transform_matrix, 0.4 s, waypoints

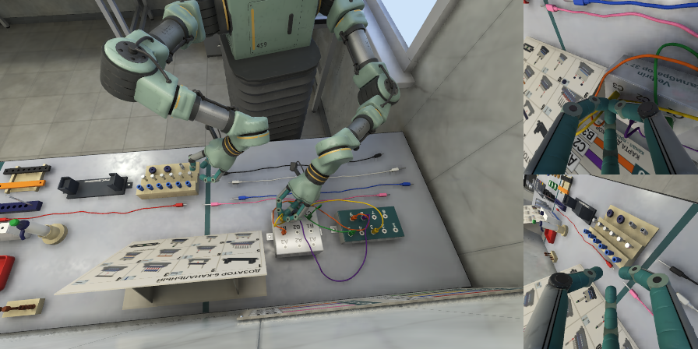R 426 -332 150, -13 -69 -71, 13 70 -70, 28, tips 0 -22 146, 19 11 146, -19 11 147. L 620 -120 104, 28 -56 -78, -35 69 -63, 0, tips 0 3 142, 7 -6 143, -8 -5 144. Base. Camera 802 -242 777, -44 12 -89, 28 96 0
right matrix: -0.983 0.131 -0.128 0.426 0.183 0.698 -0.693 -0.332 -0.002 -0.705 -0.710 0.150; gripper: 0.028; thumb: 0.000 -0.022 0.146; index: 0.019 0.011 0.146; middle: -0.019 0.011 0.147
left matrix: -0.894 -0.346 0.284 0.620 -0.447 0.694 -0.564 -0.120 -0.002 -0.631 -0.776 0.104; gripper: 0.000; thumb: 0.000 0.003 0.142; index: 0.007 -0.006 0.143; middle: -0.008 -0.005 0.144
base: 0.000 0.000 0.000

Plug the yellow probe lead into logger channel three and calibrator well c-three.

right matrix: -0.983 0.130 -0.128 0.426 0.183 0.698 -0.693 -0.330 -0.001 -0.705 -0.710 0.153; thumb: 0.000 -0.021 0.147; index: 0.019 0.011 0.147; middle: -0.018 0.011 0.147
left matrix: -0.894 -0.350 0.279 0.619 -0.448 0.701 -0.555 -0.119 -0.001 -0.621 -0.784 0.091; gripper: 0.015; thumb: 0.000 -0.009 0.134; index: -0.015 0.009 0.126; middle: 0.016 0.010 0.125
